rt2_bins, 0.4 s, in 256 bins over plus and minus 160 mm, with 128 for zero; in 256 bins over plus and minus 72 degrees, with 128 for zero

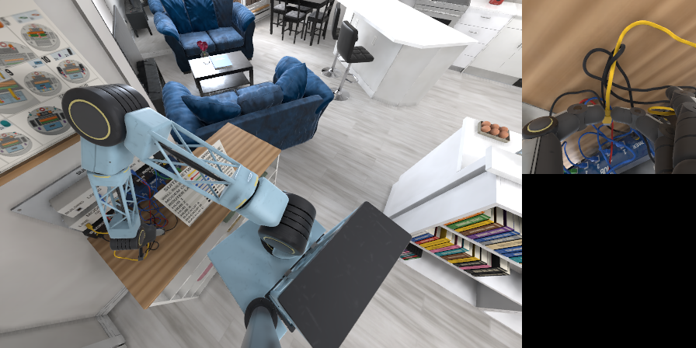R 535 440 905, 43 5 -90, 45 85 26, 7, tips 0 -18 158, 30 94 176, 0 12 160, -30 94 177. Base. Camera -6 158 1809, 41 -35 -84, -65 -76 0

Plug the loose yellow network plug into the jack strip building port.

0 141 143 159 117 120 143 255 128 132 126 128 128 128 128 123 125 128 128 128 128 128 128
